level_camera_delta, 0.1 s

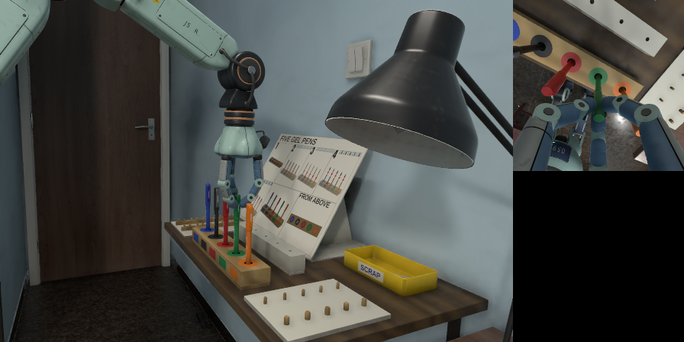R -35 162 763, -1 100 0, 43 1 -90, 7, tips 0 -11 146, 10 6 146, -9 5 146. Base. Camera 309, 0 13 99, 100 -2 0

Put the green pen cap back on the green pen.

R500509500500500500493t500511494i487492492m513492492
